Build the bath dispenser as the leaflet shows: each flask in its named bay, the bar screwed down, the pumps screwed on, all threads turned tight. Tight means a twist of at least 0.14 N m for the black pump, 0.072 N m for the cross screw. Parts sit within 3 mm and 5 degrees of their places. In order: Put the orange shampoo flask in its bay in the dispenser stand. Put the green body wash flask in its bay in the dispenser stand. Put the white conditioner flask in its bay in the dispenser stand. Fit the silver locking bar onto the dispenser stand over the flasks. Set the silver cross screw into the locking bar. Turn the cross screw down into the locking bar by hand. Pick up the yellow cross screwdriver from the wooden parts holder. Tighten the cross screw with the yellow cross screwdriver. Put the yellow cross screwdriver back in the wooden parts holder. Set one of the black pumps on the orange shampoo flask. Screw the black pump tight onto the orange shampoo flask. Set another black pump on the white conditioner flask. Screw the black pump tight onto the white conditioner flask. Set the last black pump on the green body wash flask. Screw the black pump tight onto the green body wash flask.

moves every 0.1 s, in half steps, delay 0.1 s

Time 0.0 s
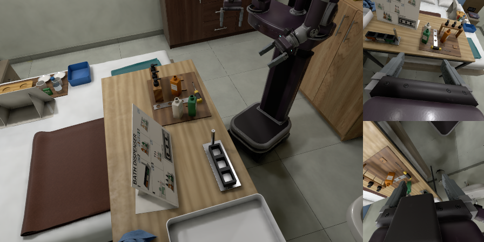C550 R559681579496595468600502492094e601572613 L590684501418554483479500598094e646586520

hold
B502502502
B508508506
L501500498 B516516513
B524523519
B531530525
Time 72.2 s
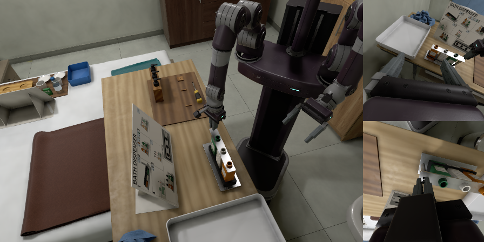C550 R524726431501600500561500421008e536603449 L594685388428554456448500585094e640586426

R502508501
R502506501
hold
R501500503
hold
hold
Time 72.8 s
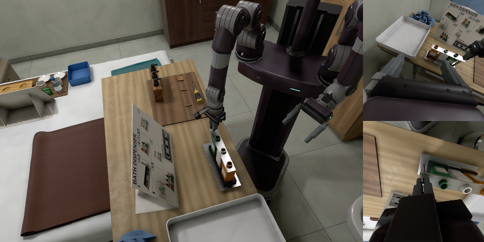C550 R524728431501600500561500421008e535604449 L594685388428554456448500585094e640586426

hold
R502500501
R502502501
R501506503
R501506503
R501506503
R499504502
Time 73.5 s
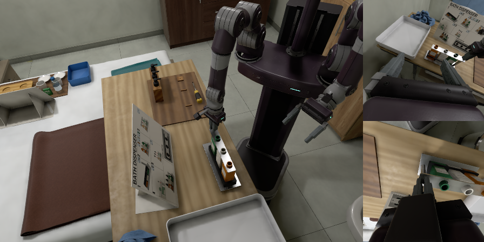C550 R524729431501600500561500421008e535605448 L594685388428554456448500585094e640586426

R499504502
R501502503
hold
hold
hold
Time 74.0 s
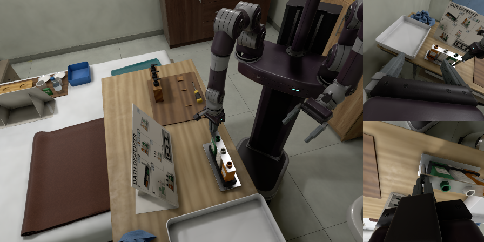C550 R523730431501600500561500421008e535606448 L594685388428554456448500585094e640586426

R501498503500530500500
R501498503500564500500
R501498503500588500500
R501498503500598500500e495498493 Le502500501
R501498503501606498500
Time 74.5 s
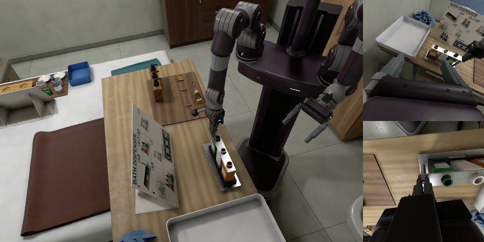C550 R523730431501600500516500401008e534606447 L594685388428554456448500585094e640586426

R502498501501606498500
R502498501502606501500
R502498501502606501500
R502498501500606500500
R502498501500606500500
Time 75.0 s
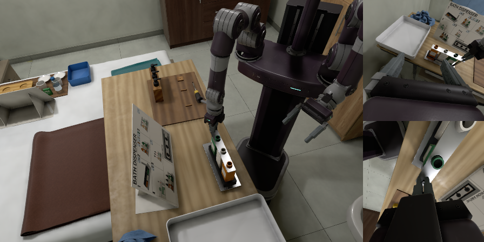C550 R523730431501600500427500432008e534606447 L594685388428554456448500585094e640586426

R502498501500608500500
R502498501501606498500
R502498501501606498500
R502498501500606500500
R502498501500608500500
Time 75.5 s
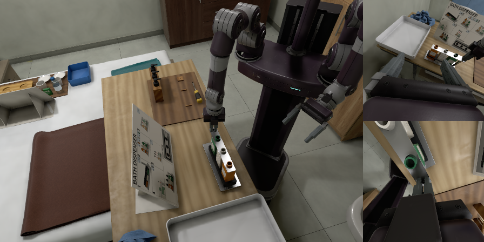C550 R523730431501600500406501533008e534606446 L594685388428554456448500585094e640586426

R502498501500606500500
R502498501500606500500
R501498503500606500500
R501498503500608500500
R501498503500606500500
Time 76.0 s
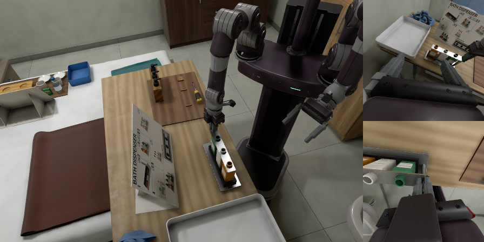C550 R523730431501600500476500597008e533606446 L594685388428554456448500585094e640586426

R501498503500606500500
R501498503500606500500
R501498503500606500500
R501498503500606500500
R501498503501606498500
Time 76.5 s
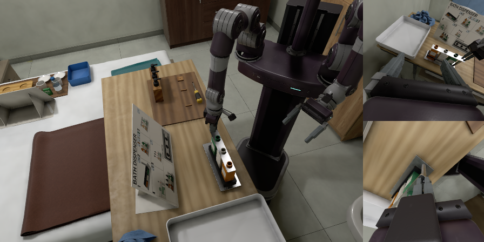C550 R523730431501600499560500580008e533606446 L594685388428554456448500585094e640586426

R501498503501606498500
R501498503502608501500
R501498503502604501500
R501498503500592500500
R501498503500572500510
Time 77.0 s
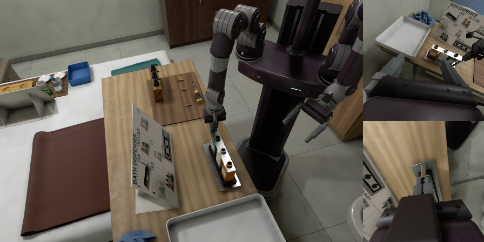C550 R523730431501600500599499488008e533606446 L594685388428554456448500585094e640586426

R501498503500516500509
R501498503500456500500
R502498501500418500500
R502498501500400500500
R500498500499396502500
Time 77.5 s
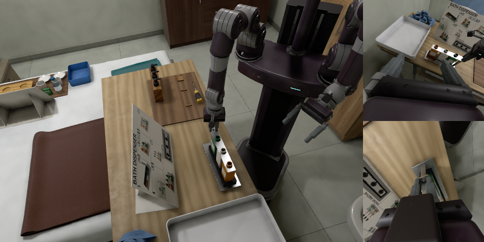C550 R524730431501600500597499525017e533606446 L594685388428554456448500585094e640586426

R500498500499394502500
R501498503500394500500
R501498503500396500500
R502498501498394499500
R502498501498396499500
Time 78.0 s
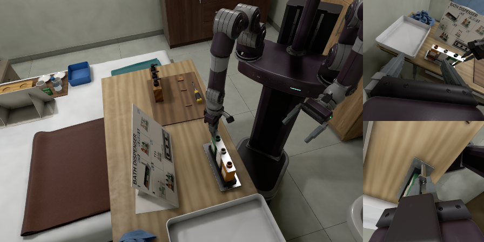C550 R523730431500600500533500594017e533606446 L594685388428554456448500585094e640586426

R501498503500392500500
R501498503500394500500
R501498503500394500500
R501498503500394500500
R502498501500394500500
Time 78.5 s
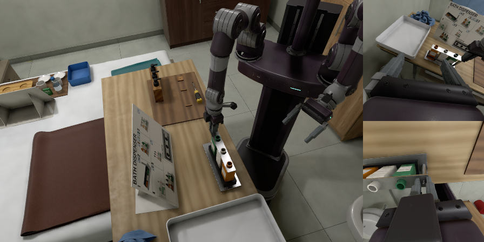C550 R523730431501600500448500585017e534606446 L594685388428554456448500585094e640586426

R502498501498394499500
R501498503497394501500
R501500503499394502500
R501500503500394500500
R502498501500396500500
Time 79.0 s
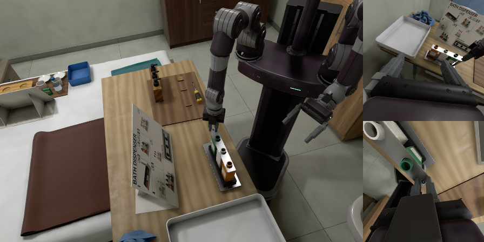C550 R523730431501600500400501494017e534606447 L594685388428554456448500585094e640586426

R502498501500396500500
R501498503499394502500
R501498503499394502500
R501498503500394500500
R503498504500394500500
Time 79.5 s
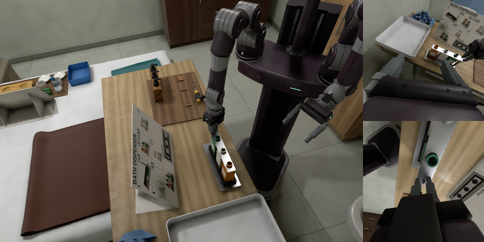C550 R523730431501600500449501414017e534606447 L594685388428554456448500585094e640586426

R501498503498396499500
R502498501498396499500
R502498501500396500500
R502498501499406502500
R501498503497426501500
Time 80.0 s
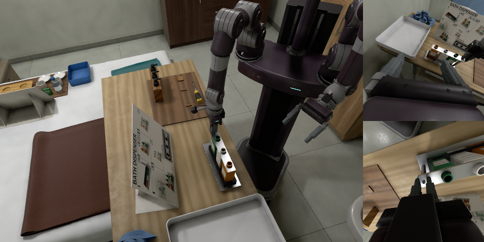C550 R523730431501600500540500408017e535606447 L594685388428554456448500585094e640586426

R501498503500456500500
R501498503500484500500
hold
hold
R502500501500532500483
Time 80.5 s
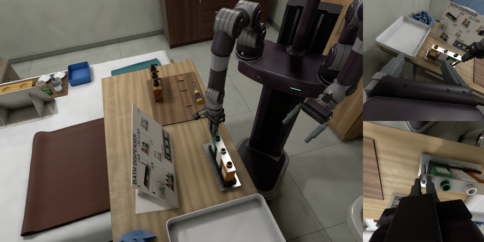C550 R523730431501600500557500418017e534606448 L594685388428554456448500585094e640586426

R502500501500564500500
R499498502500586500500
R501498503500598500500
R501498503500604500500
R501498503500606500500
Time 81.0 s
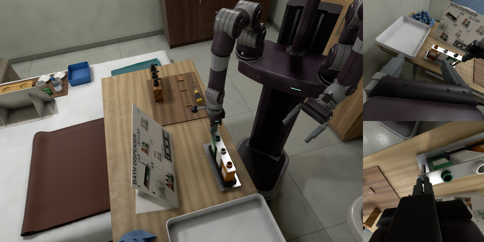C550 R524730431501600500483500401008e534606448 L594685388428554456448500585094e640586426

R501498503503608499500
R501498503503606499500
R501498503500606500500
R501498503500606500500
R501498503500604500500
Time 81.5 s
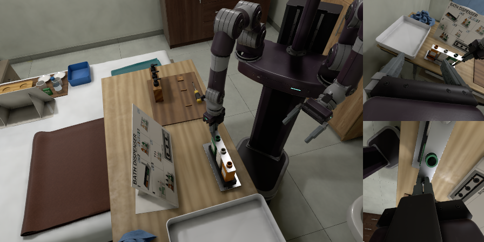C550 R523730431501600499413500451008e534606447 L594685388428554456448500585094e640586426

R501498503501606498500
R501498503501606498500
R501498503500604500500
R501498503502604501500
R503498504501606498500
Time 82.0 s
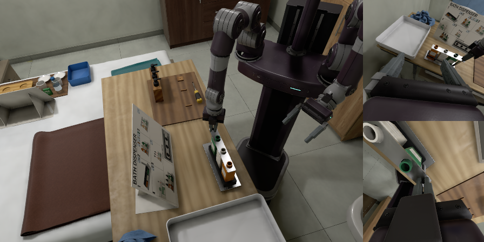C550 R523730431500600500415500553008e534606447 L594685388428554456448500585094e640586426

R503498504501606498500
R503498504500606500500
R503498504500608500500
R504498502500604500500
R504498502501606498500
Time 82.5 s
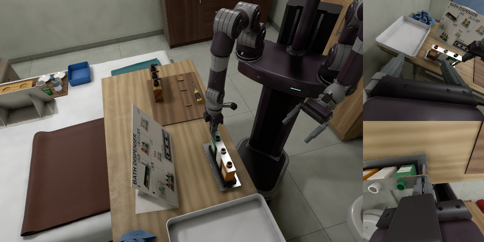C550 R523730431500600499497501600008e534606447 L594685388428554456448500585094e640586426

R504498502501606498500
R502498501500606500500
R502498501500608500500
R502498501500606500500
R502498501500606500500
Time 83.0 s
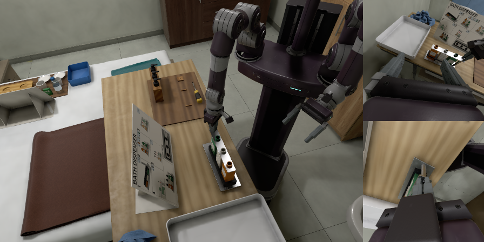C550 R523730431500600500576500566008e534606446 L594685388428554456448500585094e640586426

R502496501500606500500
R502496501500602500500
R502496501500594500500
R502496501500570500510
R502496501500514500509
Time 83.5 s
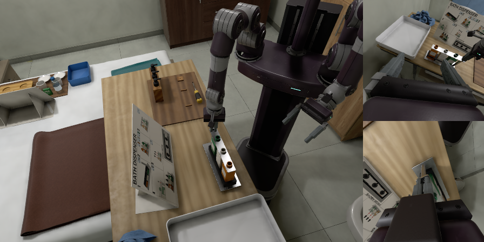C550 R523730431500600500597500476013e534606446 L594685388428554456448500585094e640586426

R502496501500456500500
R502500501500418500500
R500500500500400500500
R499498502500394500500
R501498503498394499500
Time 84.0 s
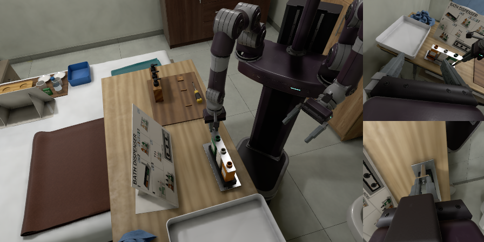C550 R523730431500600500594500534017e534606446 L594685388428554456448500585094e640586426

R503498504498394499500
R503498504500394500500
R501498503500394500500
R502500501500396500500
R502500501500396500500
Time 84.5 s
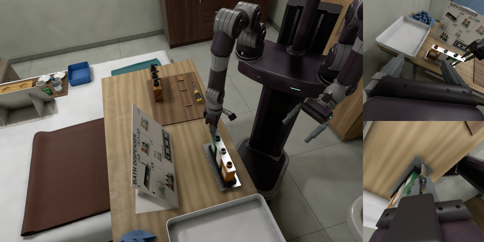C550 R523730431501600500513500599017e534606447 L594685388428554456448500585094e640586426

R501498503498394499500
R501498503498394499500
R501498503499394502500
R502498501499394502500
R502498501500396500500
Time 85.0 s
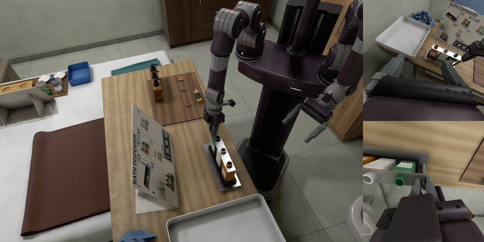C550 R523730431500600500425501566017e534606447 L594685388428554456448500585094e640586426

R501498503500394500500
R501498503500394500500
R500498500500396500500
R502498501500394500500
R501498503498394499500
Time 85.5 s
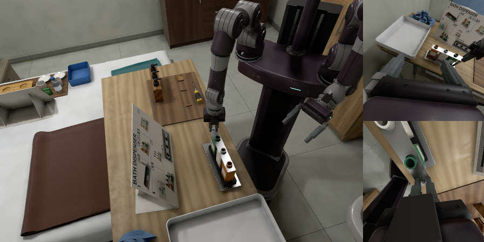C550 R523730431501600500403501475017e534606448 L594685388428554456448500585094e640586426

R501498503498394499500
R501500503499394502500
R502498501499394502500
R502498501500396500500
R501498503500394500500
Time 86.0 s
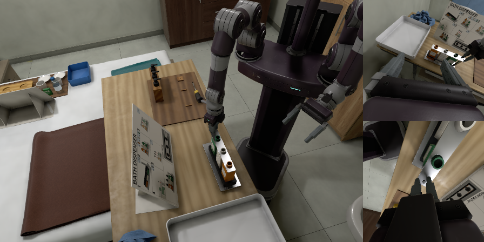C550 R523730431501600500458501409017e535606448 L594685388428554456448500585094e640586426

R501500503498394499500
R501498503498398499500
R501498503499406502500
R502498501499424502500
R502498501500456500500
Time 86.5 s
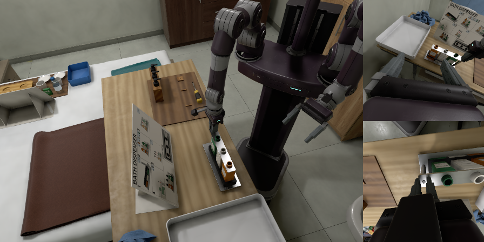C550 R523730431500600500546500411017e535606448 L594685388428554456448500585094e640586426

R502498501500484500500
hold
hold
R501498503500532500483
R501498503500564500500
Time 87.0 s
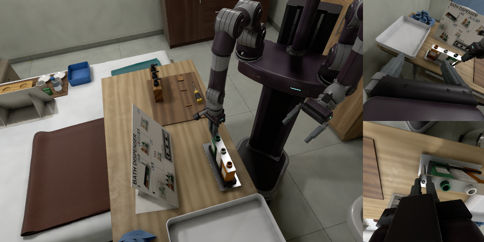C550 R524730431500600501550500414008e535606448 L594685388428554456448500585094e640586426

R501498503500588500500
R501498503500598500500
R501498503500604500500
R501498503500606500500
R501498503500606500500
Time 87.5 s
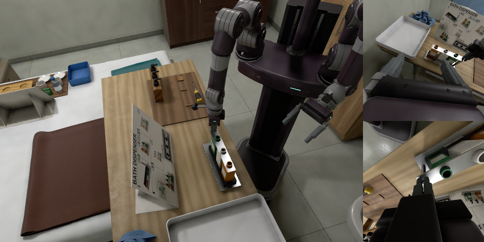C550 R524730431501600500463500407007e535606448 L594685388428554456448500585094e640586426

R501498503500604500500
R501498503501604498500
R501498503501604498500
R501498503502606501500
R501498503502606501500
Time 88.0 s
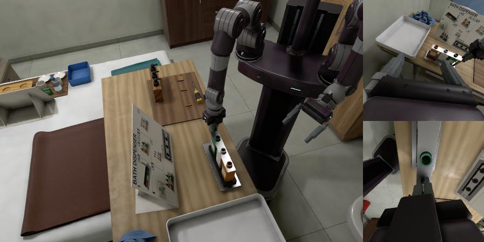C550 R523730431501600500402500478007e535606448 L594685388428554456448500585094e640586426

R501498503501606498500
R501498503501606498500
R501498503500606500500
R501498503500604500500
R501498503500606500500
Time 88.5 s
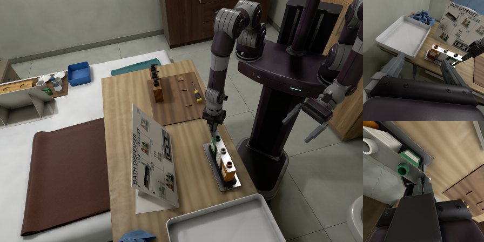C550 R523730431501600500421501561007e534606448 L594685388428554456448500585094e640586426

R501498503500606500500
R501498503500606500500
R501498503500608500500
R502498501500606500500
R502498501501604498500
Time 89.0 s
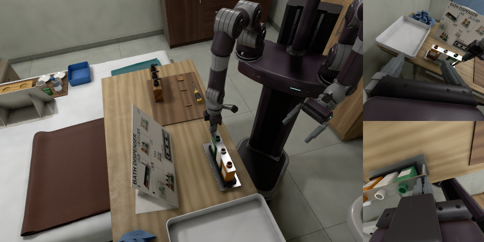C550 R523730431500600500517500599007e534606448 L594685388428554456448500585094e640586426

R502498501501606498500
R502498501500606500500
R502498501499604502500
R502498501500604500500
R502498501500606500500
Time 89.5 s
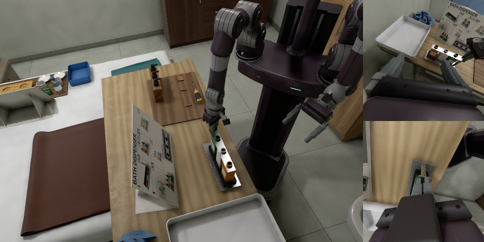C550 R523730431501600500591500541007e534606447 L594685388428554456448500585094e640586426

R502498501500604500500
R502498501500592500500
R502498501500570500510
R502498501500514500500
R502498501500456500500
